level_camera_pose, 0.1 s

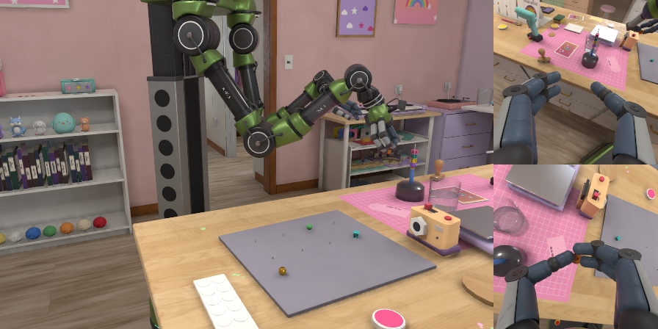R 408 283 1076, 17 82 -55, -72 -29 -64, 2, tips 0 -10 128, 12 5 129, -12 12 131. L 395 241 1457, 57 50 -65, -75 0 -66, 44, tips 0 31 145, 12 -30 146, -12 -30 146. Base. Camera 467, 0 28 96, 100 2 0
R602571519517582445428471436002t500500500i500500500m500500500 L599560614557550435425500434044t500500500i500500500m500500500 B500500500

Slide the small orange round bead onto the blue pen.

R615568536517582445429471436000t500502499m500495498
